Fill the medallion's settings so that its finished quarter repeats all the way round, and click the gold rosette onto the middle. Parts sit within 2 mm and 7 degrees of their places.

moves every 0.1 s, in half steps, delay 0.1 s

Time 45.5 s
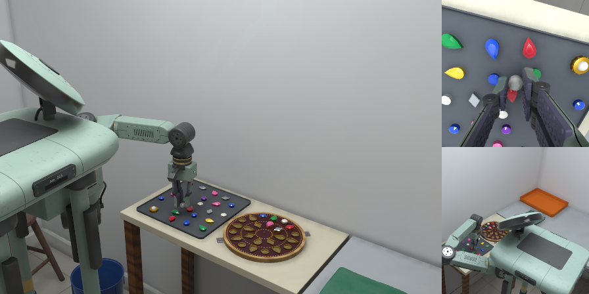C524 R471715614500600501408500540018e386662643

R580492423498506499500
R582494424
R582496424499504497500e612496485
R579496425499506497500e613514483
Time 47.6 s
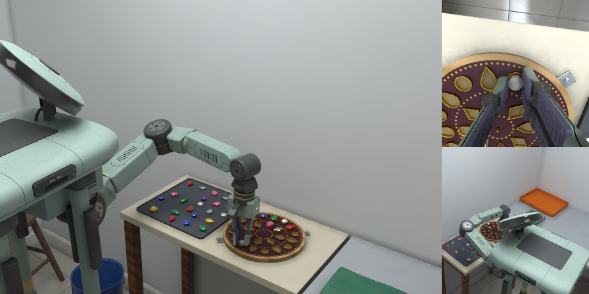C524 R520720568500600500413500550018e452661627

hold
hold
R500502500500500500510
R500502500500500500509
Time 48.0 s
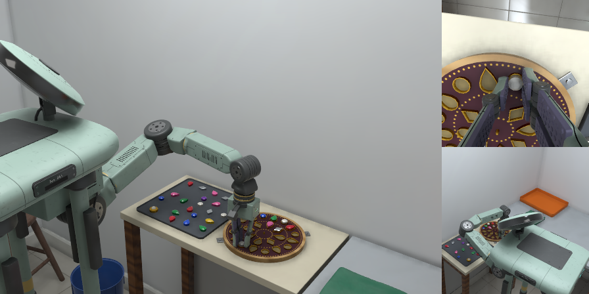C524 R520721568500600500413500550018e452662627

hold
hold
R499492502
R500472500
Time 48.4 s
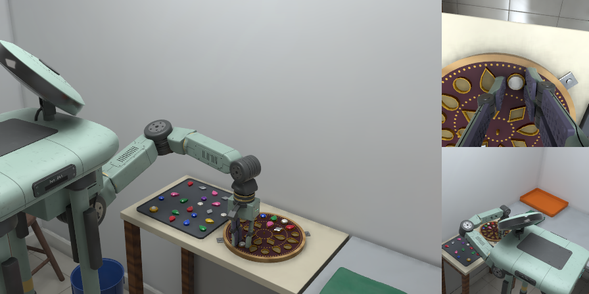C524 R520721568500600500413500550027e453662627

R490462513498498499500
R471468534500496500500
R454480557500494500500
R441486572500492500500
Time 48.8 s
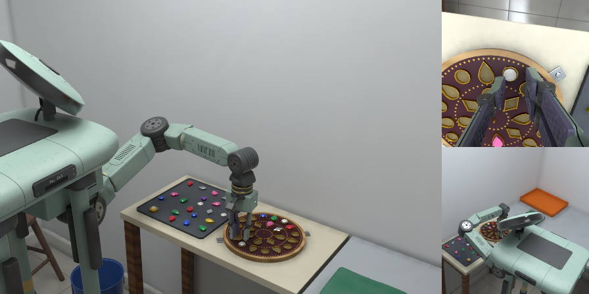C524 R518715571500600500413500549027e448659629

R434492580499492502500
R436494581499492502500
R436498581500492500500
R436498581500492500500
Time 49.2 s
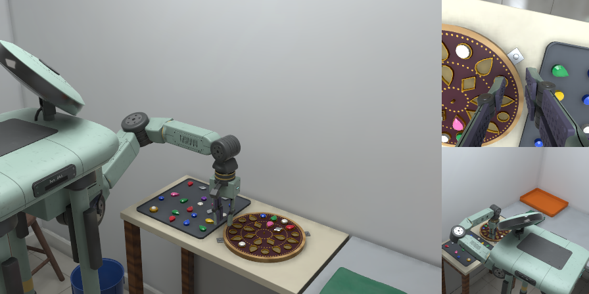C524 R505713587500600500410501544027e430659638

R434500580501492503500
R434502580501492503500
R435506583502492501500
R435508583500492500500
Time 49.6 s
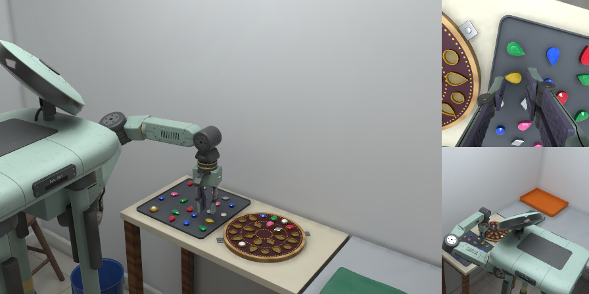C524 R490713604500600500408500538027e410662644

R441512572499494502500
R452516560501494503500
R468520541
R486522517
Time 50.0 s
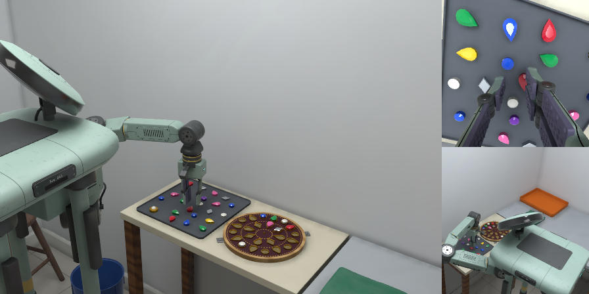C524 R478715620500600499406501533027e392666645

R498518503
R501510498
hold
hold
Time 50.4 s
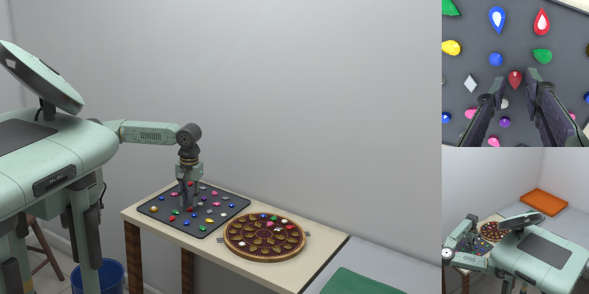C524 R476719622500600500406500533027e390668645

hold
R502514501
R502526501500498500500
R502526501
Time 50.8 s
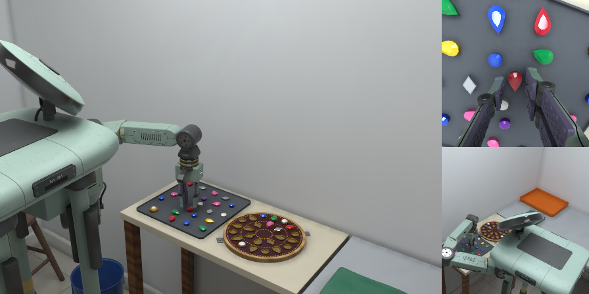C524 R476721622500600500406500533027e390669645

R500518500
R500510500
hold
hold
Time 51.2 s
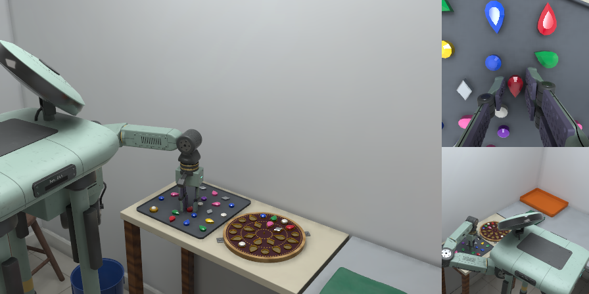C524 R476724622500600500405500532027e390671646

hold
R500500500500500500489
hold
hold
hold
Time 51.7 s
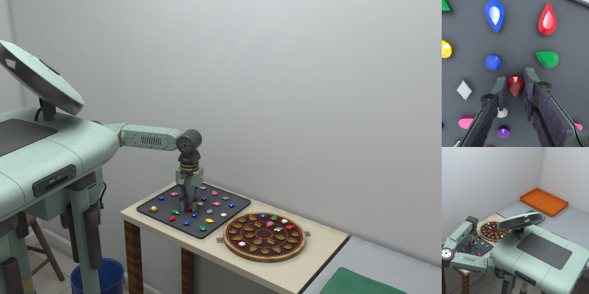C524 R476724622500600500405500532020e390671646

hold
hold
R500490500
R500470500
R514458496500494500500
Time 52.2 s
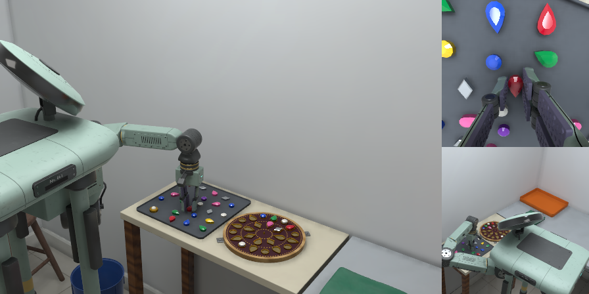C524 R476723622500600500405500532019e390670646

R538460489500484500500
R566470480500476500500
R587478476500470500500
R595484471500468500500
